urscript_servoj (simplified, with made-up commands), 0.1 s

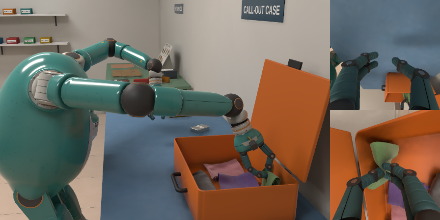R joints 88 65 -80 69 -105 62 33, 672 -406 926, 42 -19 -89, -90 0 -43, 0, tips 0 -12 144, 12 1 145, -12 1 145. L joints 88 84 -81 116 -72 61 46, 419 222 934, 1 -34 -94, 100 0 1, 30, tips 0 24 145, 12 -23 147, -12 -23 146. Torso joints 466. Base. Camera 233 -1381 1419, 13 95 -27, 99 -14 -1
right: servoj([1.5434, 1.1323, -1.4035, 1.2032, -1.8367, 1.0777, 0.5723])
right: rq_move(255)
right: set_thumb([0.000, -0.012, 0.144])
right: set_index([0.012, 0.001, 0.145])
right: set_middle([-0.012, 0.001, 0.145])
left: servoj([1.5391, 1.4686, -1.4057, 2.0307, -1.2642, 1.0574, 0.8086])
left: rq_move(194)
left: set_thumb([0.000, 0.024, 0.145])
left: set_index([0.012, -0.023, 0.147])
left: set_middle([-0.012, -0.023, 0.146])
set_torso([0.466])
set_base([0.000, 0.000, 0.0000])

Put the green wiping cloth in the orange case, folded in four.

right: servoj([1.5276, 1.1576, -1.4114, 1.2635, -1.8615, 1.0739, 0.6118])
right: set_thumb([0.000, 0.005, 0.135])
right: set_index([0.012, -0.011, 0.138])
right: set_middle([-0.012, -0.011, 0.138])
left: set_thumb([0.000, 0.025, 0.145])
